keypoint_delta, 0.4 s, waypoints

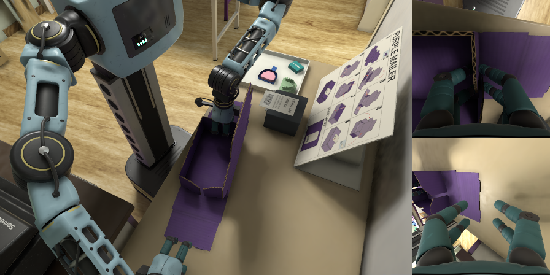R -99 687 120, 18 81 56, -25 59 -77, 44, tips 19 -30 131, 19 30 131, -19 30 131, -19 -30 131. L 26 714 521, 0 100 1, 30 -1 95, 0, tips 17 1 130, 19 -13 129, -19 -6 126, -19 8 126. Base. Camera 1535, -4 83 56, 100 5 0

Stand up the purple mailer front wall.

R500501495501497503500502496t500500500i500500500m500500500r500500500 L498503495502499503499499495t500492496i500510496m500513493r500486493 B500500500
